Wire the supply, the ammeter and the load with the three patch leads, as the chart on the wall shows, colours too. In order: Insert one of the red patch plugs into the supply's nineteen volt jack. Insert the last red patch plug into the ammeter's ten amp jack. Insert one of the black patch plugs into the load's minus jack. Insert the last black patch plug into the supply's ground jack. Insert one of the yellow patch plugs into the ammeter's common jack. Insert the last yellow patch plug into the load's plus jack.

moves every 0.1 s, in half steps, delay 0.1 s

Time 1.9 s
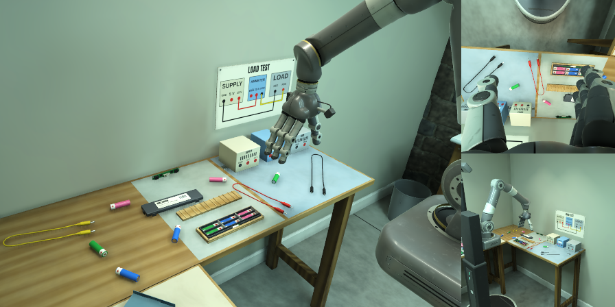C528 R557628497500600500421500439153t500408676i530590678m500590678r470590678e608505431

hold
B502500496
B507500487
B513500474
R501502504 B520499461
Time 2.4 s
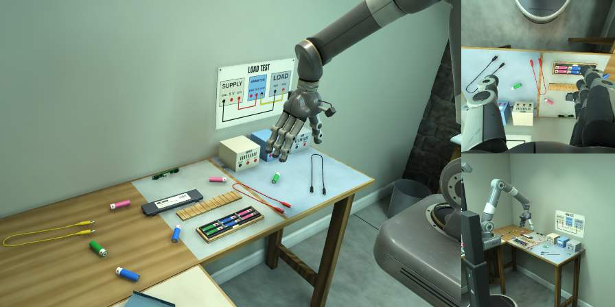C528 R559628499500600500420500440153t500408676i530590678m500590678r470590678e608505432

B526499450
R503500504 B530498442
B533498435
R502500502 B536498430
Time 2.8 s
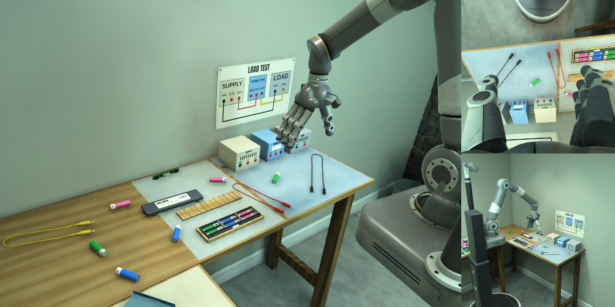C528 R573628522500600500411500455153t500408676i530590678m500590678r470590678e609505446

B538497428
B538497426
B536498431
B534498435
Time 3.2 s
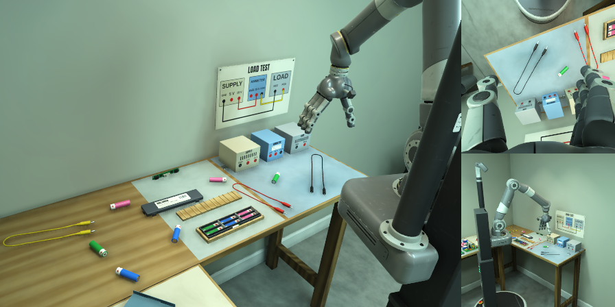C528 R596628548500600500403500476153t500408676i530590678m500590678r470590678e615505465

B531498440
B526498449
B521499461
R497498496 B515499473
